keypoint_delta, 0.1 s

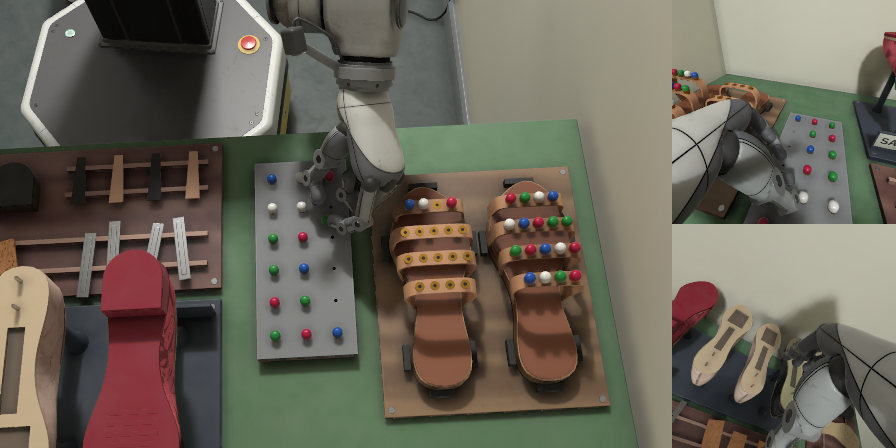R -406 538 267, 0 100 0, -9 0 -100, 104, tips 9 -10 133, 25 112 135, 7 113 135, -11 113 131. L -25 809 335, -48 79 -38, -57 4 82, 7, tips 17 -34 122, 18 -68 123, 7 -47 80, -11 -43 71. Base. Camera 839, -1 93 37, 100 2 0

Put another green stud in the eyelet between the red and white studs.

R500500500 L499498497504502498498502505t500500500i500500500m500500500r500500500 B500500500
